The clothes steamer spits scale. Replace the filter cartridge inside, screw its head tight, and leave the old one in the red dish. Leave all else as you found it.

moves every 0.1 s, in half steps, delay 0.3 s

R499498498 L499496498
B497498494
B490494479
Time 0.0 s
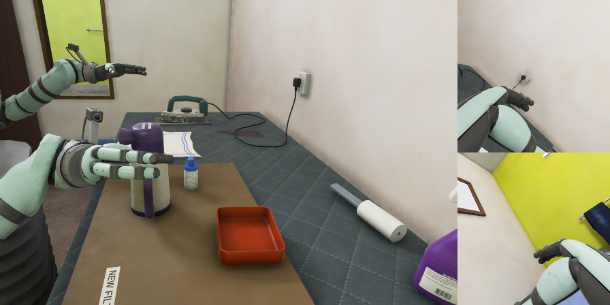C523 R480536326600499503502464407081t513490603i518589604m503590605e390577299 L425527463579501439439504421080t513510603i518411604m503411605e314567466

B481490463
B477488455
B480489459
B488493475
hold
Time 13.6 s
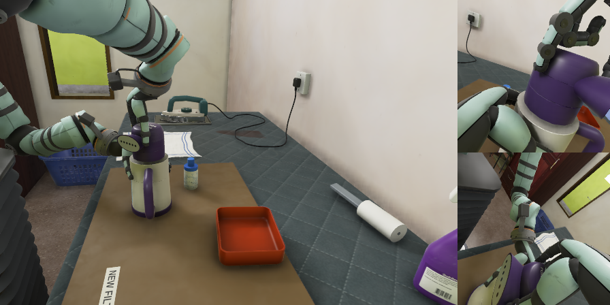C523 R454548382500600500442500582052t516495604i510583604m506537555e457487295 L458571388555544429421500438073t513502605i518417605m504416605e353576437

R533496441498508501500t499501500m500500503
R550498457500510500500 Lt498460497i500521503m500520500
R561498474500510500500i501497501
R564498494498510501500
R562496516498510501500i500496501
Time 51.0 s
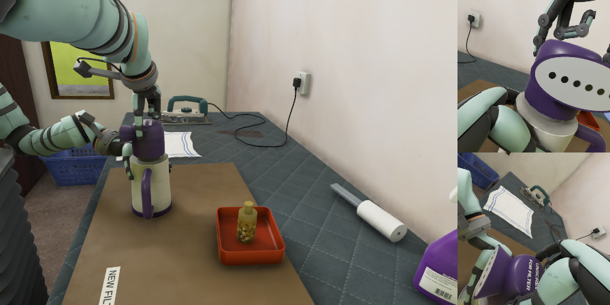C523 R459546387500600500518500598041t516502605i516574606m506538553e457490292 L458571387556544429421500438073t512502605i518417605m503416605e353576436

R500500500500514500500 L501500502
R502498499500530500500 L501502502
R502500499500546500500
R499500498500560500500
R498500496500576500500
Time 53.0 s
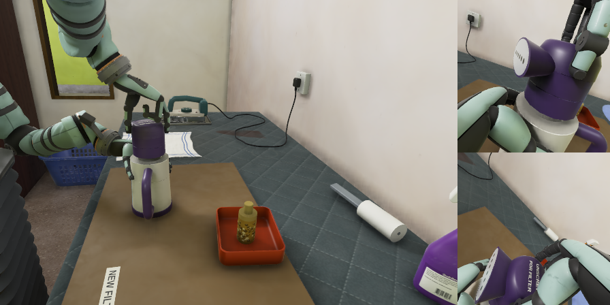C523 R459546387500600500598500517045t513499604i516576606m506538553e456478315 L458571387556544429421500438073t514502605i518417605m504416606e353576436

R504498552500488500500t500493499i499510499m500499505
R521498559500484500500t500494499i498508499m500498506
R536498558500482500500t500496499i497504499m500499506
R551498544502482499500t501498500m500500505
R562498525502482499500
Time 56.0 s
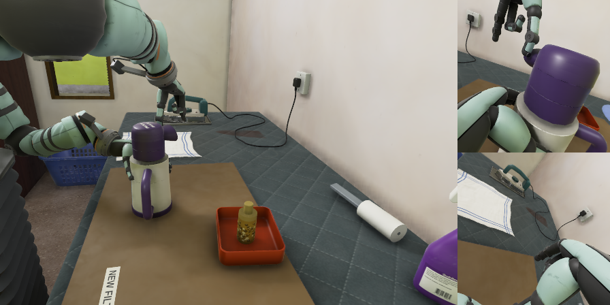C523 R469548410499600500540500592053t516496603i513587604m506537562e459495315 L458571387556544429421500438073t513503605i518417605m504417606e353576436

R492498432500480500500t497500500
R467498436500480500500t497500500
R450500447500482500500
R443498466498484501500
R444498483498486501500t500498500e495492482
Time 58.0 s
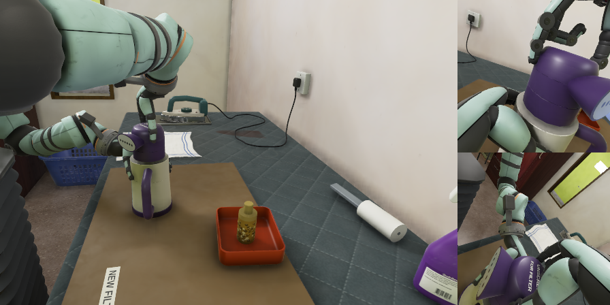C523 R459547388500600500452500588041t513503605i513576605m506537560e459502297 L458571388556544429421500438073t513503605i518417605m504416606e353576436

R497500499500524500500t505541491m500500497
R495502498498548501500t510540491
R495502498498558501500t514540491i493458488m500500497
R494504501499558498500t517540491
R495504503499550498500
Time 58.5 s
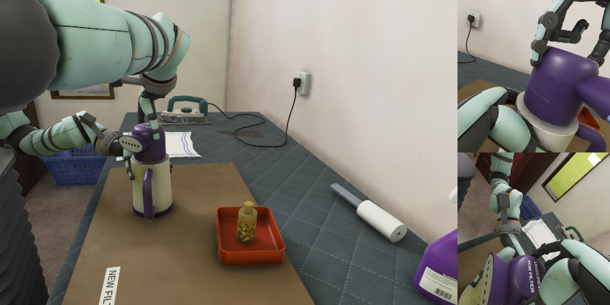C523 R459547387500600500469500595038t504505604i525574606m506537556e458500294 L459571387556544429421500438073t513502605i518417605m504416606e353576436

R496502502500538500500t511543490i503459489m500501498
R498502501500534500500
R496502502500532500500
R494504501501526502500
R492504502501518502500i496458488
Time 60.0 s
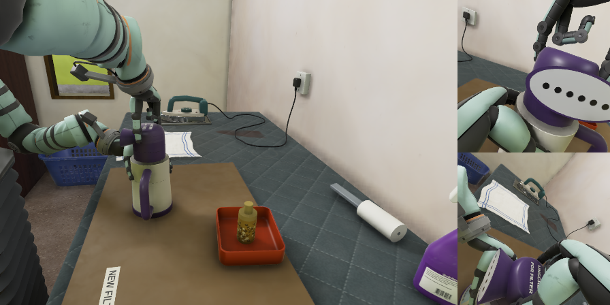C523 R459548387500600500525500597041t513502605i510574605m506538553e457493292 L459571387553544427419499441073t512502605i518417605m505416606e354575438

R498498501500500500500t506525498i502477498 L498496501t502480501i499509502m499511500
R498498501500494500500t501502500i500498500 Lt500498500i500501500m500501500
R498496501t500499500i500501500 L498494501t500501500i500499500m500499500
Rt500499500i500501500 Lt500501500i500499500m500498500
Rt500499500i500502500 L496492500t501501500i500499500m500498500
R497492499t500499500i500502500 L494492501t501501500i500498500m500497500
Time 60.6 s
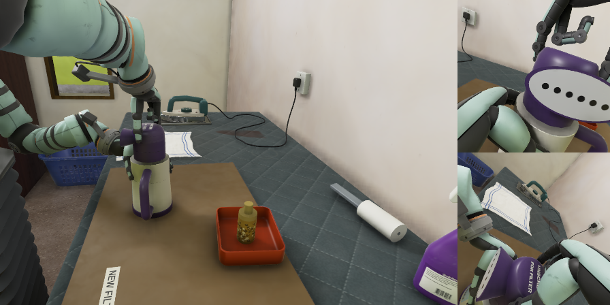C523 R459548387499600500522500598043t514500605i510575605m506538553e457493292 L459571387553544428420499440076t511504604i518415604m504416606e354575438

R497482499t500494500i501509500m500499503 L491490509t502507498i500493498m500492497
R497470499t499491499i501510499m500499506 L483484520t502514494i500487494m499487493
R495450491503502505500t499494499i502507499m500498506 L466476540t502516492i500484491m499485491
R495434480506506512500m500500505 L455464557503498501500t498516490i500485489m499486490
R491440460511514526500m500500504 L450446561510500506500t499511492m500489492e482480563
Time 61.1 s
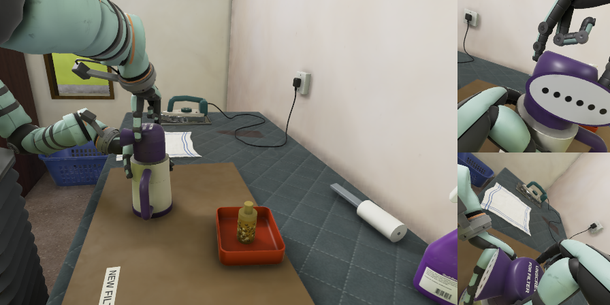C523 R459546387500600500523500597049t514497605i510580605m506538553e457492292 L458569388554544428420499440080t512508603i518411604m504411605e353576438

R492454439515520537500 L450434561515500512500t500506495i500496496m500494496e504470570
R492462430515520544500 L459432552520500517500e523466558
R492466430516520546500m500500501 L468436539522500516500e538466544
R493470434516520541500 L478450527517502512500
R492474444514518536500 L486470516511502508500
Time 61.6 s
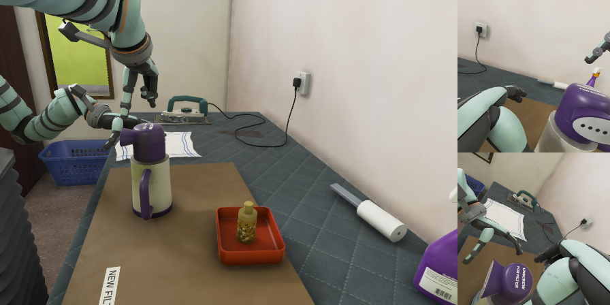C523 R457531377478597511534497594056t513491604i512583606m506536561e449487275 L446557404552553433421499439080t512529592i518392592m504392593e350570454

R493480461509514527500 L493484508506500504500
R494488476506508517500
L498496501
R497496499499500503500
R498496501
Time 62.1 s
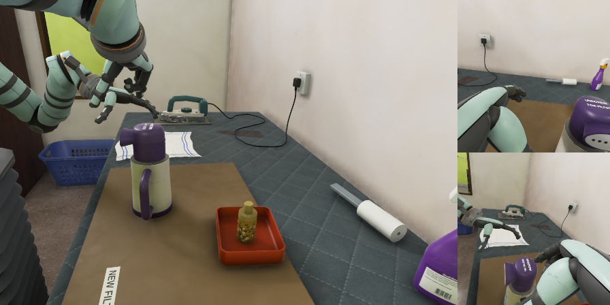C523 R455524363452583528550499587056t513491604i512583606m506536562e439486261 L442548409547564439421500439080t513529592i518393592m504391593e355566459

R497498499500500500500
hold
hold
hold
hold
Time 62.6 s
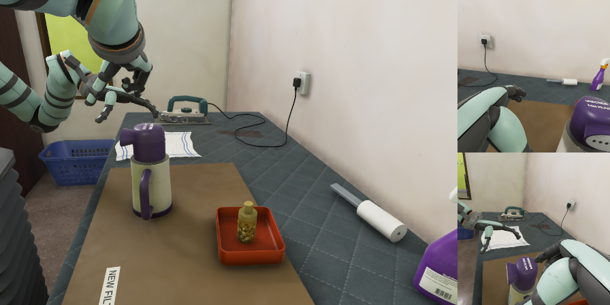C523 R454524362451582529550500587056t513491604i512583606m506536562e439486261 L442548410547564439421500439080t513529592i518393592m504391593e355566459

hold
hold
hold
hold
hold
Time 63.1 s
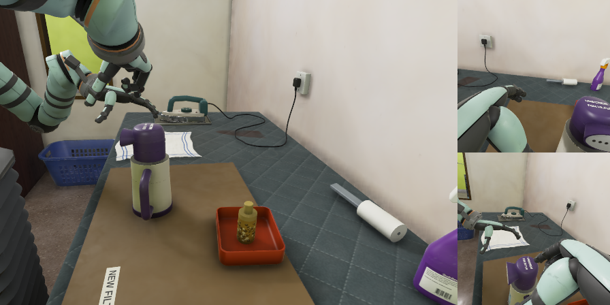C523 R454524362451582529550500587056t513491604i512583606m506536562e439486261 L442548409547564439421500439080t513529592i518393592m504391593e355566459

hold
hold
hold
hold
hold
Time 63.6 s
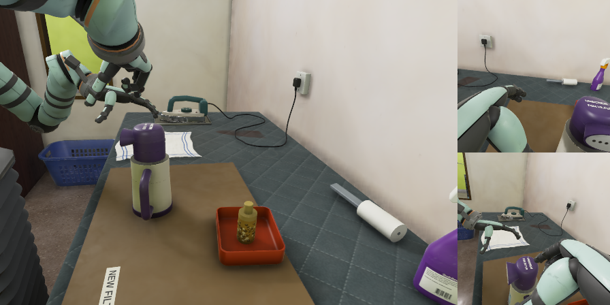C523 R454524362451582529550500587056t513491604i512583606m506536562e439486261 L442548409547564439421500439080t513529592i518393592m504391593e355566459

done
